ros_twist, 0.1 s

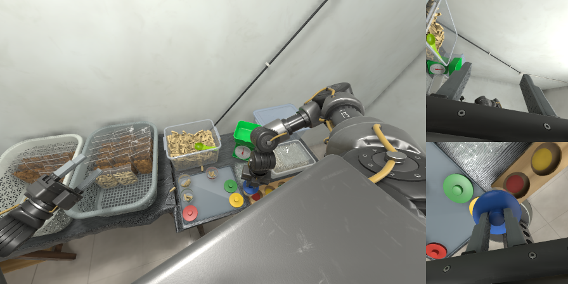R 283 -338 143, -2 1 -100, -71 -71 1, 22. L 512 165 411, 50 -86 0, 0 0 100, 75. Base. Head -30 52. Camera 115 -38 838, 53 -31 -79, -50 -87 0

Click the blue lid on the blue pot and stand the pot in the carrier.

right_twist: {linear: {x: -0.085, y: -0.201, z: -0.011}, angular: {x: 0.00, y: 0.00, z: 0.00}}
right_gripper: {position: 0.000}
left_twist: {linear: {x: 0.000, y: 0.000, z: 0.000}, angular: {x: 0.00, y: 0.00, z: 0.00}}
left_gripper: {position: 0.075}
cmd_vel: {linear: {x: 0.000, y: 0.000}, angular: {z: 0.00}}
head: {pan: 0.00, tilt: 0.00}
